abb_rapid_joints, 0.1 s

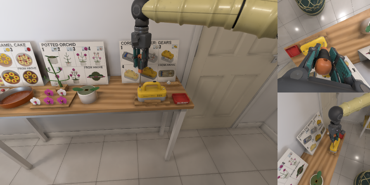R joints 122 17 78 88 -59 -89 -85, 716 94 251, -1 1 -100, 47 88 1, 30. Torso joints 502. Camera 136 13 514, 78 12 -61, 16 -99 0
MoveAbsJ [122.4,17.0,78.0,87.7,-58.6,-89.3,-84.5], vmax, fine, tool0;
g_MoveTo 30.0;
Set_torso [501.9];

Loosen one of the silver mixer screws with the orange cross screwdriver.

MoveAbsJ [125.6,16.4,73.7,88.1,-55.6,-86.3,-58.6], vmax, fine, tool0;
g_MoveTo 21.1;
